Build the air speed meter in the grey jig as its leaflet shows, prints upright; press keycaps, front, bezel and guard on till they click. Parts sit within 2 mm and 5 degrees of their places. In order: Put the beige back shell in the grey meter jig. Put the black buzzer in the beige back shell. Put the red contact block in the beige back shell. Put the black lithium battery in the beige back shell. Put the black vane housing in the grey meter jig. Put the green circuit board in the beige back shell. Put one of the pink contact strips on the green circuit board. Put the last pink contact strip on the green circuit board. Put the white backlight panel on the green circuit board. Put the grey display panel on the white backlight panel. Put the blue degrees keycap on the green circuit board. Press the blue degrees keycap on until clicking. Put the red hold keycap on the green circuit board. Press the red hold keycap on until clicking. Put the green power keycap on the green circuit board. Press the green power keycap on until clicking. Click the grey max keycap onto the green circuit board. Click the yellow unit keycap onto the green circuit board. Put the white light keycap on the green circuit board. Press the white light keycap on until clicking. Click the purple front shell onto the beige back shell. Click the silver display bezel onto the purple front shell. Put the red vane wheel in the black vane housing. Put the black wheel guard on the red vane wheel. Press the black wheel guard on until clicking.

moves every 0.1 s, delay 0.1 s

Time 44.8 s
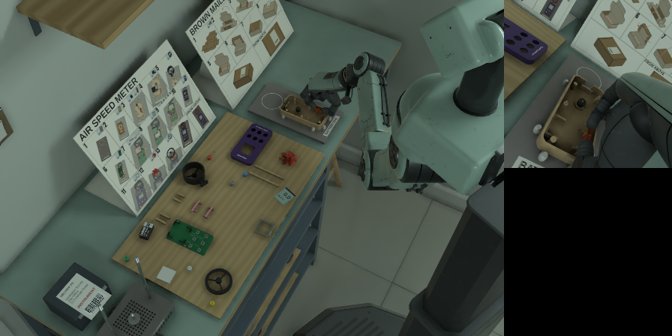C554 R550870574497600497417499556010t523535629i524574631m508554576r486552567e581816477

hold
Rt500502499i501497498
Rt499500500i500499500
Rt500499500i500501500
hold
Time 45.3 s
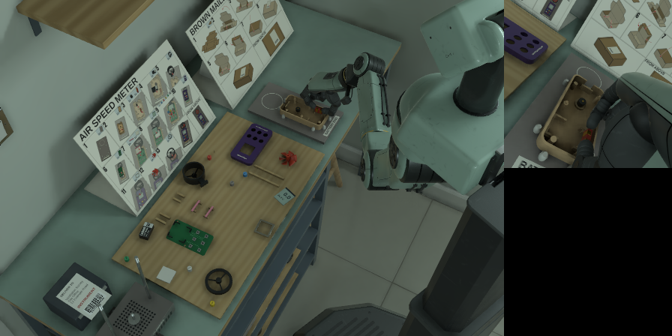C554 R550870574497600497417499556010t523535629i524574631m508554576r486552567e581816477

Rt501498500i500502500
Rt500496500i499506500m500499506r500498505
Ri499506499m500499507r500498506
Rm500500507r500500508
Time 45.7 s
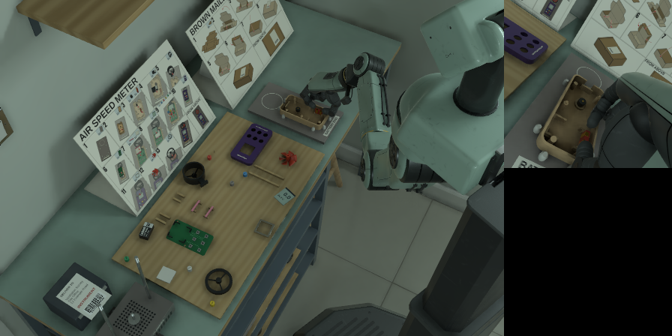C554 R550870574497600497417499556014t523532629i523577631m508553577r486551568e581816477

Rt500500499m500500507r500499507
Rm500500506r500499506
R500498500
R500495500m500500502r500499502
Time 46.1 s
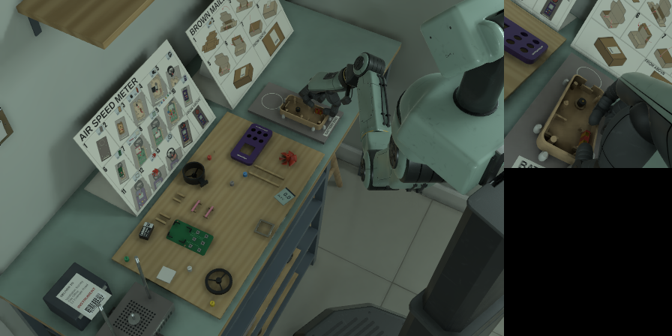C554 R550870574497600497417499556017t522530629i523581630m508553586r486549577e581816477

R501493501
R502492504
R502494504
R501497502
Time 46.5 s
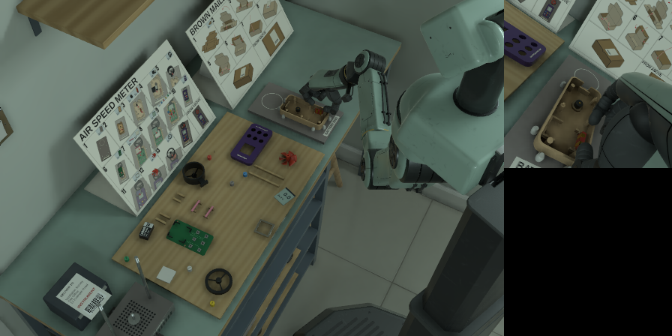C554 R551867574497600497417499556017t522531628i523581630m508553589r487548580e581816478

hold
hold
hold
R493498494t500498500i500502500
